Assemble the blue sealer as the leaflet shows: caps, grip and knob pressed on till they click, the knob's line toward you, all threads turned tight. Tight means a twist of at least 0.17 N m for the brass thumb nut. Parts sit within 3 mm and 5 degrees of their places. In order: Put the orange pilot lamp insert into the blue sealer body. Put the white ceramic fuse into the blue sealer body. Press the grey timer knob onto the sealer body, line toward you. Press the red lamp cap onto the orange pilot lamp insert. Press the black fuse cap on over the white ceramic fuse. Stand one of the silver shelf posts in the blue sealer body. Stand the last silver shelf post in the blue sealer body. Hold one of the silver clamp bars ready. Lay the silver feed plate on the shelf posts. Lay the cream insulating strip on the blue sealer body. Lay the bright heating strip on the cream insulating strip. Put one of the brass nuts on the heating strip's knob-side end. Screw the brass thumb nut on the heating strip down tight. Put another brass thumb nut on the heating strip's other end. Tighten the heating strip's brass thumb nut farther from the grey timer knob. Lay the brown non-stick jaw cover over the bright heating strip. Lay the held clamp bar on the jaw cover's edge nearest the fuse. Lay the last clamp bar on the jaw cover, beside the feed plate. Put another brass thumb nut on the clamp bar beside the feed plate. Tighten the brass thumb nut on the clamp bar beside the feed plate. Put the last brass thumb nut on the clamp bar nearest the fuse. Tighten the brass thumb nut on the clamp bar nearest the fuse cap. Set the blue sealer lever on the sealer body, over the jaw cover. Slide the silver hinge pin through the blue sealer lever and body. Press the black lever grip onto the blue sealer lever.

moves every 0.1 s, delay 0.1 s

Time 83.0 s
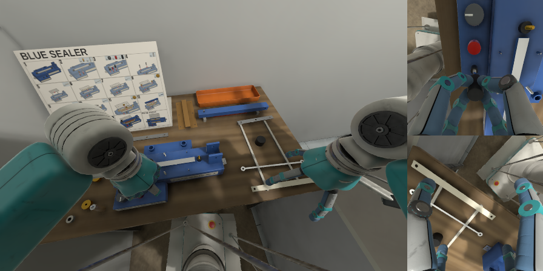C555 R558581268500600500400500499126t500427623i572500623m500572623r428500623e570541198 L466586268500600500418500557014t500513622i513500623m500486622r486500623e424542209 E500555

L500504499
L500503499
L500503500
L500504500
L500505500
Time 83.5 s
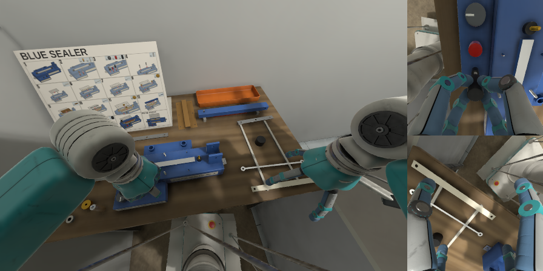C555 R558581268500600500400500499126t500427623i572500623m500572623r428500623e570541198 L465589267500600500418500557014t500513622i513500623m500486622r486500623e424542209 E500555

L500505500
L500504500
L500504499
L500505499
L500505500
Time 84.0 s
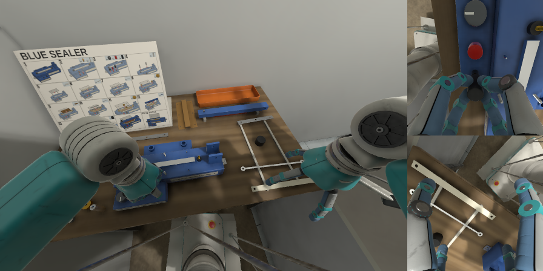C555 R558581268500600500400500499126t500427623i572500623m500572623r428500623e570541198 L466592267500600500418500557014t500513622i513500623m500486622r486500623e424542209 E500555

L500504500
L500504500
L500505499
L500505499
L500504500
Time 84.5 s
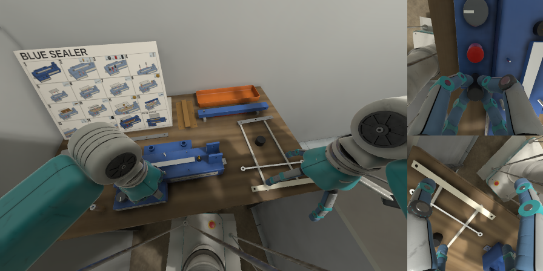C555 R558581268500600500400500499126t500427623i572500623m500572623r428500623e570541198 L466595267500600500418500557014t500513622i513500623m500486622r486500623e423542209 E500555

L500504500
L500505500
L500505500500501500500
L500505500
L500507499
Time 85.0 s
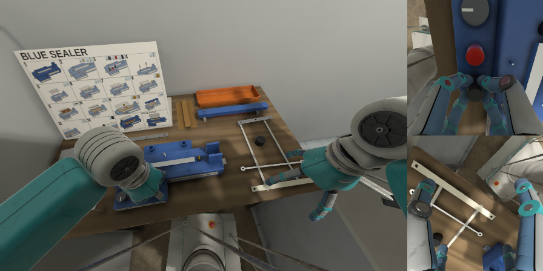C555 R558581268500600500400500499126t500427623i572500623m500572623r428500623e570541199 L466597268500600500418500558014t500513622i513500623m500486622r486500622e423542209 E500555

L500507499e504501497
L500499500m500528481r529500480e500500500
hold
hold
hold
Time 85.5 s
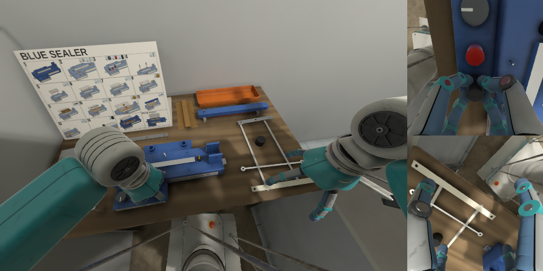C555 R558581268500600500400500499126t500427623i572500623m500572623r428500623e570541198 L466597267500600500419500558014t500513622i513500623m500486622r486500622e423542209 E500555

hold
hold
L500499500t500485491i476500484m500522486r523500485
Lt500495497i491500496m500508496r509500496
Lt500501500i501500500m500499500r499500500
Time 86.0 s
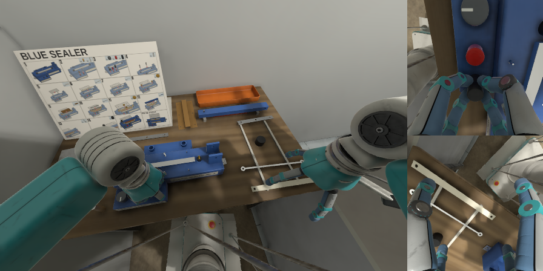C555 R558581268500600500400500499126t500427623i572500623m500572623r428500623e570541198 L466597267500600500419500558015t500514622i513500623m500486622r485500623e423542209 E500555

Lt500502500i502500500m500498500r498500500
Lt500503500i503500500m500497500r497500500
Lt500504500i503500500m500496500r497500500
Lt500505500i507500499m500495500r496500500
Lt500503501i505500500m500497501
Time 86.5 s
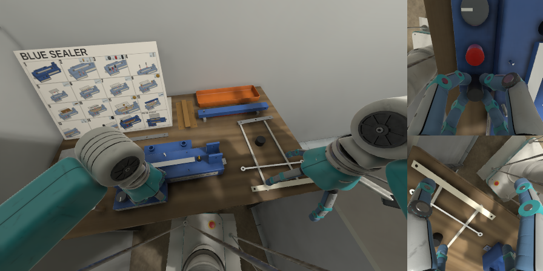C555 R558581268500600500400500499126t500427623i572500623m500572623r428500623e570541198 L466597267500600500419500558025t500519622i518500623m500481622r481500623e423542209 E500555

L500497499t500500501i501500500m500500501r500500501
L500490499r501500500
L498482500500499500500
L490476502500497500500
L479475504500493500500
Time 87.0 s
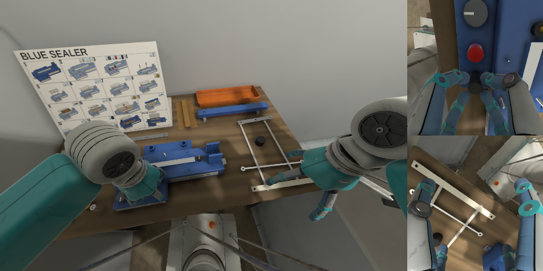C555 R558581268500600500400500499126t500427623i572500623m500572623r428500623e570541198 L464591268500600500417500556025t500519623i519500623m500481623r481500623e422542209 E500555

L464478506500484500500
L451482507500476500500e490498488
L444486508500474500500e489498488
L441490509500475500500e488497492
L439494510500476500500e486496496
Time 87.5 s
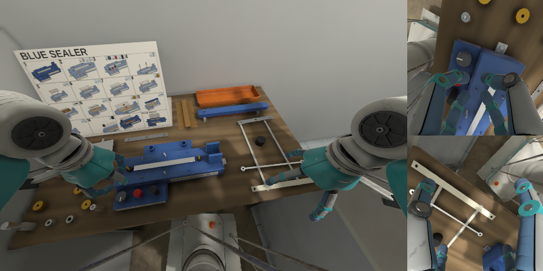C555 R558581268500600500400500499126t500427623i572500623m500572623r428500623e570541198 L442582271500600500403500525025t500519623i519500623m500481623r481500623e417541205 E500555

L439497510499477501500e487497499
L440500510499477501500
L439502510500477501500
L439505509500476500500
L440508509500475500500
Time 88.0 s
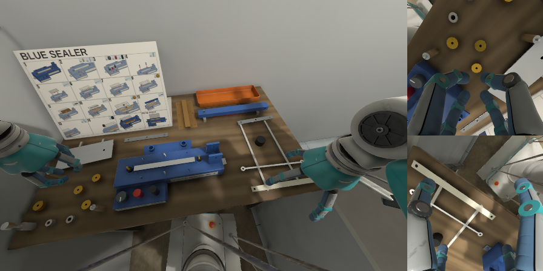C555 R558581268500600500400500499126t500427623i572500623m500572623r428500623e570541198 L409582277500600500402500482025t500519623i519500623m500481623r481500623e410539205 E500555

L446511509500478501500e492498512
L453513508500482501500
L466514505500488501500
L477513503500493501500
L489507501
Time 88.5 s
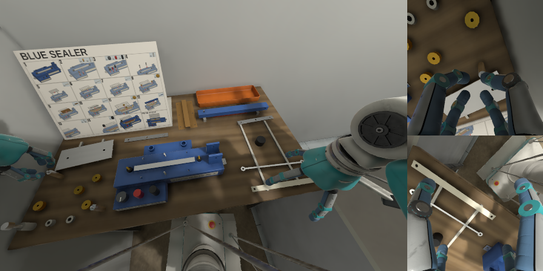C555 R558581268500600500400500499126t500427623i572500623m500572623r428500623e571541198 L383590281500600499413500450025t500519623i519500623m500481623r481500623e404538211 E500555

L496502500
hold
hold
L500505500
L500511501501500500500
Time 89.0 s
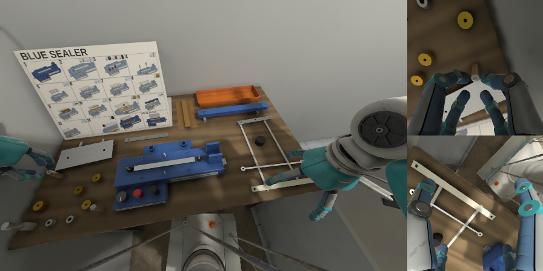C555 R558581268500600500400500499126t500427623i572500623m500572623r428500623e570541198 L382591281500600500414500450025t500519623i519500623m500481623r481500623e403538211 E500555

L500515501
L500516500
L501514500
L501510500
hold
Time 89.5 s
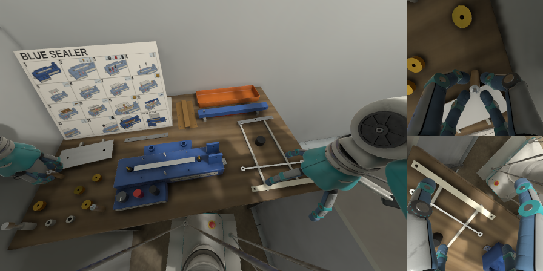C555 R558581268500600500400500499126t500427623i572500623m500572623r428500623e570541198 L382599281500600500414500449025t500519623i519500623m500481623r481500623e404538212 E500555

hold
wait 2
Lt500496500i496500500m500504500r504500500
Lt500495500i495500500m500505500
Lt500495500i495500500m500505500r504500500
Lt500495500i495500500m500506500r505500500
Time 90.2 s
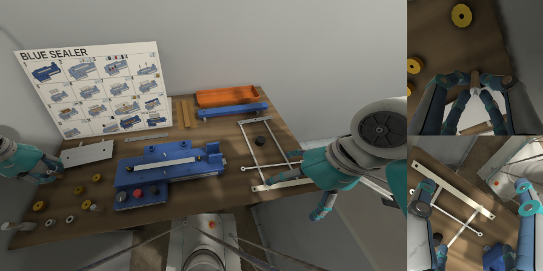C555 R558581268500600500400500499126t500427623i572500623m500572623r428500623e570541198 L382600281500600501414500449020t500516623i517500623m500483623r483500623e404538212 E500555

Lt500495500i495500500m500506500r505500500
Lt500495500i495500500m500506500r505500500
Lt500500499i498500500m500501500r505500500
L500500500t500496497i494500497m500507496r505500497
Lt500490495i487500493m500514492r512500493
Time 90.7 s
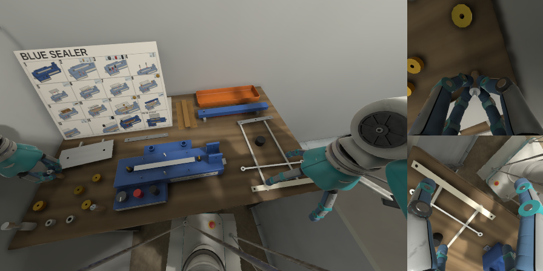C555 R558581268500600500400500499126t500427623i572500623m500572623r428500623e570541198 L382599281500600501414500449012t500512624i513500624m500487625r488500624e404538212 E500555

Lt500485492i480500487m500520487r518500488
Li480500487m500521487r519500488
hold
Li481500488m500520488r518500489
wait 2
L500491499
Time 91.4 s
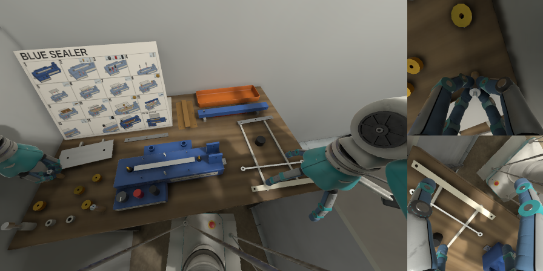C555 R558581268500600500400500499126t500427623i572500623m500572623r428500623e570541198 L382600281500600501414500449008t500511623i511500623m500489623r489500623e404538212 E500555

L502483500500502500500
L508483503500508500500
L517488506500515500500e501500502
L531491512500520500500e505502506
L546492517500523500500e508503511
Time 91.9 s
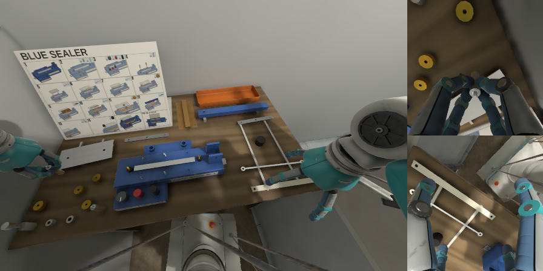C555 R558581268500600500400500499126t500427623i572500623m500572623r428500623e571541198 L390593284500600500406500467008t500511623i511500623m500489623r489500623e405538213 E500555

L555494520500523500500e512504516
L559496521500522499500e516504520
L559498522500520499500e518503523
L560500522500519500500e520502525
L560500521500519500500e521500527
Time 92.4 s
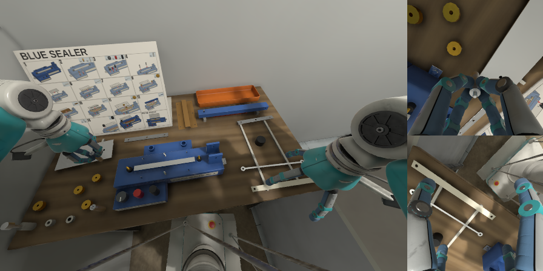C555 R558581268500600500400500499126t500427623i572500623m500572623r428500623e570541198 L421592296500600500400500506008t500511623i511500623m500489623r489500623e413540223 E500555

L559500521500519500500e522499528
L555500520500519499500e522497528
L549499518500518499500
L539499514500514500500
L527499509500510500500
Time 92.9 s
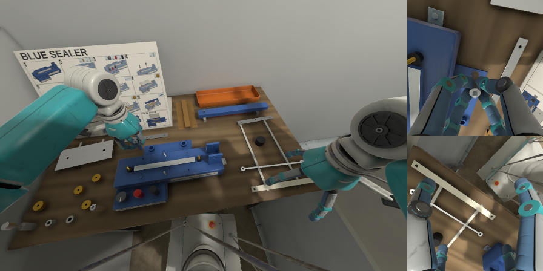C555 R558581268500600500400500499126t500427623i572500623m500572623r428500623e570541198 L448593306500600500407500538008t500511623i511500623m500489623r489500623e424538237 E500555

L515499504500506500500
hold
hold
hold
hold
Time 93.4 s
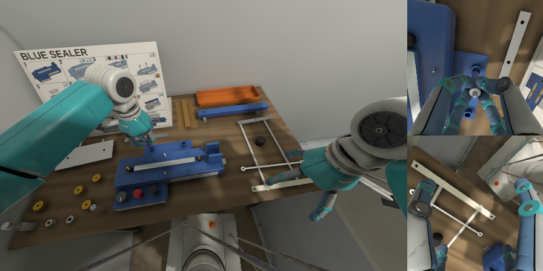C555 R558581268500600500400500499126t500427623i572500623m500572623r428500623e570541198 L452593307500600500410500543008t500511623i511500623m500489623r489500623e425537240 E500555

hold
L499500500
L499502501
L499502501
L500502501
L500503500
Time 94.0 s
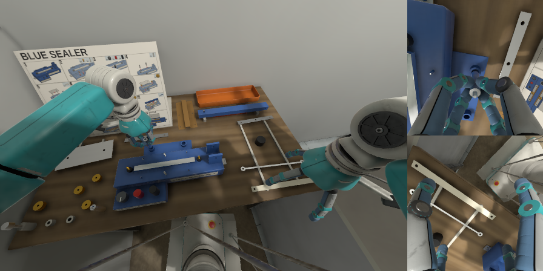C555 R558581268500600500400500499126t500427623i572500623m500572623r428500623e570541198 L451594307500600500410500543008t500511623i511500623m500489623r489500623e425537240 E500555

L500503500
L500503499
L500503500
L500504499
L500504500
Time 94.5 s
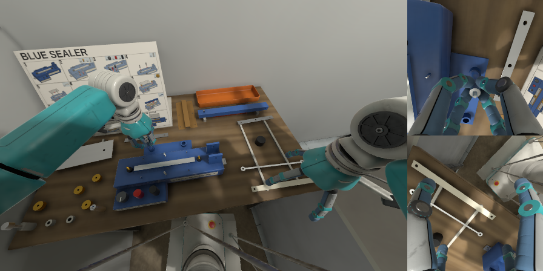C555 R558581268500600500400500499126t500427623i572500623m500572623r428500623e570541198 L451597307500600500410500543008t500511623i511500623m500489623r489500623e426537240 E500555

L500505499
L500504500
L500504500
L500503500
L500502499
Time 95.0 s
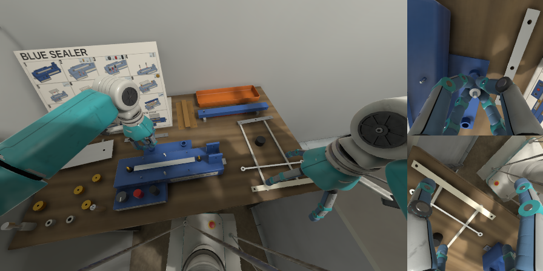C555 R558581268500600500400500499126t500427623i572500623m500572623r428500623e570541198 L451599308500600500410500543008t500511623i511500623m500489623r489500623e426537240 E500555

L500499499
hold
hold
hold
hold
hold
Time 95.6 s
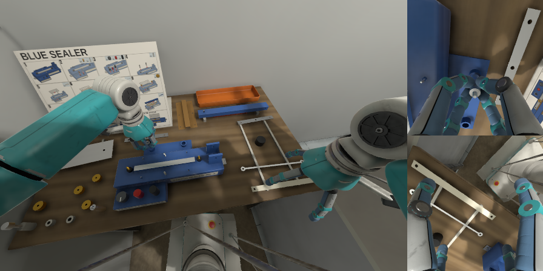C555 R558581268500600500400500499126t500427623i572500623m500572623r428500623e570541198 L452599307500600500410500543008t500511623i511500623m500489623r489500622e426537240 E500555

L500498500t500493496i490500495m500510495r510500495
Lt500501500i499500500m500501500r501500500
Lt500502500i501500500m500499500r499500500
Lt500502500i502500500m500497500r497500500
Lt500503499i503500499m500496499r497500499
Lt500505499i505500499m500494499r495500499
Lt500504500m500496500r496500500
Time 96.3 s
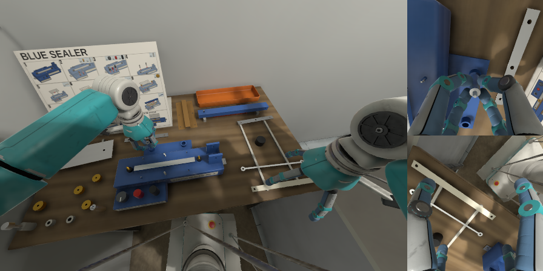C555 R558581268500600500400500499126t500427623i572500623m500572623r428500623e570541198 L452599307500600500410500543016t500514623i514500623m500485623r486500623e426537240 E500555

Li503500500
L500497500t500502501i503500501m500498501r497500501
L500489500m500498500
L499479499t500501500m500499500
L497473494
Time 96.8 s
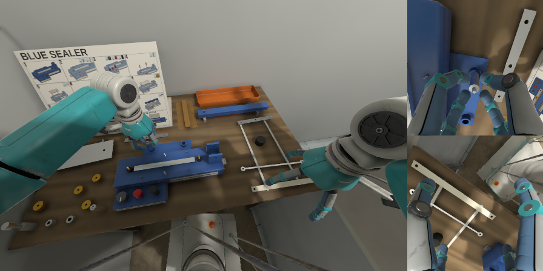C555 R558581268500600500400500499126t500427623i572500623m500572623r428500623e570541198 L451595307500600500410500543024t500519623i519500623m500481623r481500623e425537240 E500555

L493471487500498500500
L487473474500495500500
L481476461500493500500
L475483450500492500500e485508451
L473490445500491500500e486506443
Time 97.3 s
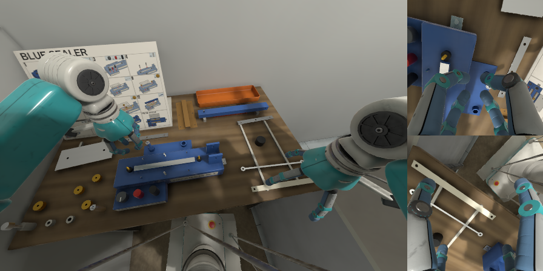C555 R558581268500600500400500499126t500427623i572500623m500572623r428500623e570541198 L444582291500600500406500534024t500519623i519500623m500481623r481500623e418541224 E500555

L472497442500491500500e485501439
L472503443500491500500e486496438
L474510447499492500500e489491441
L477516454499493500500e492489448
L484518467500495500500
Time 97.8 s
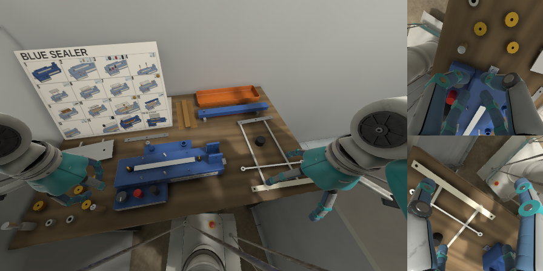C555 R558581268500600500400500499126t500427623i572500623m500572623r428500623e570541199 L431585265500600500402500521024t500519623i519500623m500481623r481500623e413539198 E500555

L490516479500497500500
L495509490
L498503497
hold
hold
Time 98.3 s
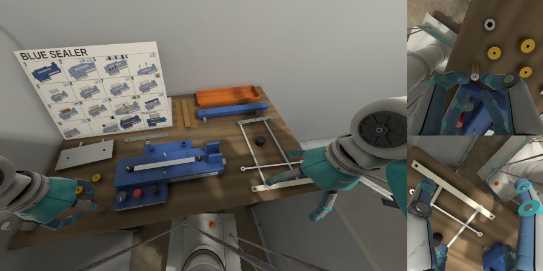C555 R558581268500600500400500499126t500427623i572500623m500572623r428500623e570541198 L427590257500600500401500517024t500519623i519500623m500481623r481500623e411536186 E500555

L501505500
L502512500
L501517500
L500517500
L500514500
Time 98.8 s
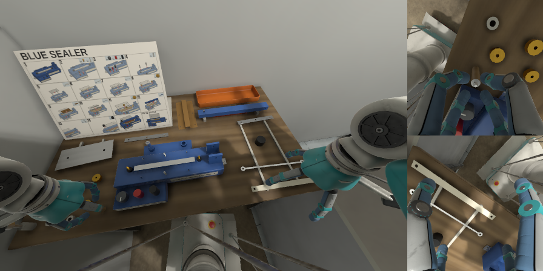C555 R558581268500600500400500499126t500427623i572500623m500572623r428500623e570541198 L427596257500600500401500517024t500519623i519500623m500481623r481500623e411536187 E500555

L501510500
L501505500
L500501500
hold
hold
hold
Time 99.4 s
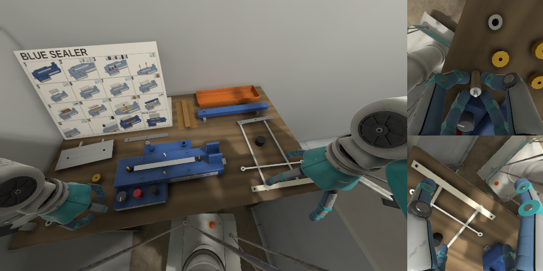C555 R558581268500600500400500499126t500427623i572500623m500572623r428500623e570541198 L427600257500600500401500517024t500519623i519500623m500481623r481500623e412536187 E500555

Lt500496500i495500500m500505500r504500500
Lt500495500i494500500r505500500
Lt500495500m500506500r505500500
Lt500495500i494500500m500506500r506500500
Lt500495500i494500500m500506500r506500500
Lt500495500i494500500m500506500r506500500
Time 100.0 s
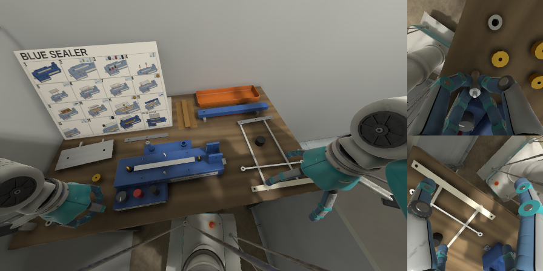C555 R558581268500600500400500499126t500427623i572500623m500572623r428500623e570541198 L427600257500600500401500517012t500513623i513500624m500487624r487500624e412536187 E500555

Lt500497498i495500497m500505497r505500497
Lt500492495i487500492m500513492r512500493
Lt500487492i481500487m500519487r518500488
Lt500486492i480500487m500520487r520500488
Lr519500488
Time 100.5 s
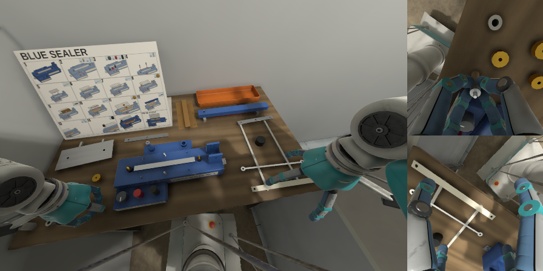C555 R558581268500600500400500499126t500427623i572500623m500572623r428500623e570541198 L427600257500600500401500517008t500511623i511500623m500489623r489500623e412536187 E500555

Lm500519488
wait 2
L500492500
L500484500
L502476502500501500500e501500501
L505470505500502500500e502502505
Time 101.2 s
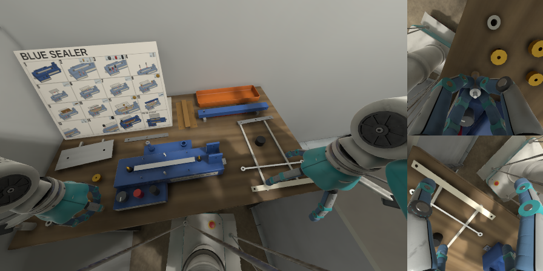C555 R558581268500600500400500499126t500427623i572500623m500572623r428500623e570541198 L427597257500600500401500517008t500511623i511500623m500489623r489500623e411536187 E500555

L509467510500503500500e502504511
L511468512500504500500
L512475512500504500500
L510482510500505500500
L506490506
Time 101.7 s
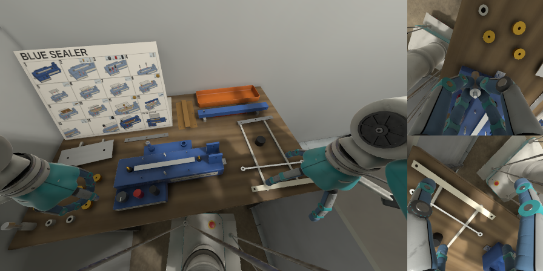C555 R558581268500600500400500499126t500427623i572500623m500572623r428500623e570541198 L432582262500600500403500523008t500511623i511500623m500489623r489500623e412538192 E500555

hold
hold
hold
L501499500
L504499503500501500500
L510499509500503500500e499502514
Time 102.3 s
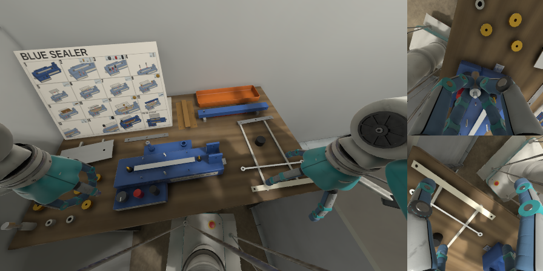C555 R558581268500600500400500499126t500427623i572500623m500572623r428500623e570541198 L434580263500600500403500526008t500511623i511500623m500489623r489500623e412539195 E500555

L516498515500506500500e497503524
L523497520500508500500e496503532
L529497524500510500500e497502540
L532496526500511500500e498500546
L534494527500512500500e498497551
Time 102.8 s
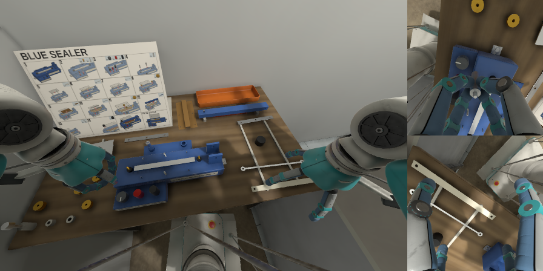C555 R558581268500600500400500499126t500427623i572500623m500572623r428500623e570541198 L443579272500600500407500537008t500511623i511500623m500489623r489500623e411540209 E500555

L534493527500513500500e497493553
L533493527500514500500e497489554
L529492525500513499500e497486552
L523492523500511499500e495483548
L516493521500510499500e494480543
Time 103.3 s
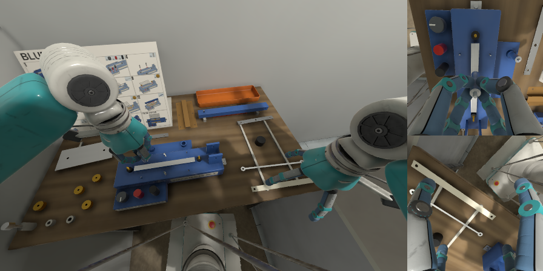C555 R558581268500600500400500499126t500427623i572500623m500572623r428500623e570541198 L461576286500600500418500558008t500511623i511500623m500489623r489500623e410536237 E500555

L511493520500508500500e494480537
L506494517500506500500e495481530
L503495513e495485521
L501496509501502499500e496490513
L500497504
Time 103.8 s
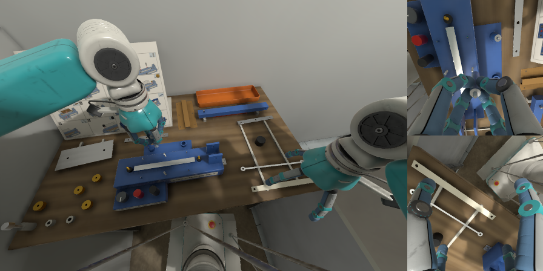C555 R558581268500600500400500499126t500427623i572500623m500572623r428500623e570541198 L466574296500600499426500568008t500511623i511500623m500489623r489500623e407526255 E500555

hold
hold
hold
L507503507500503500500
L515508515500507500500
